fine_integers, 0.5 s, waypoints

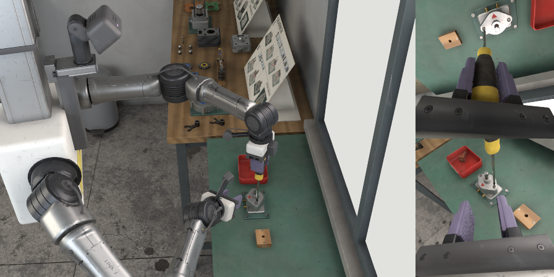R 509 -135 158, 64 64 -43, 71 -71 1, 36. L 616 -63 211, 0 0 -100, 63 77 0, 29. Base. Camera 249 -1225 1280, 14 77 -62, 98 -21 -4
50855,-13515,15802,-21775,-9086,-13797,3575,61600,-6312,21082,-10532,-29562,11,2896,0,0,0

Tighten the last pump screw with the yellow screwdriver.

50894,-13452,15695,-21777,-9085,-13792,3575,61292,-5838,21082,4323,-31090,25,14,12,60,-1
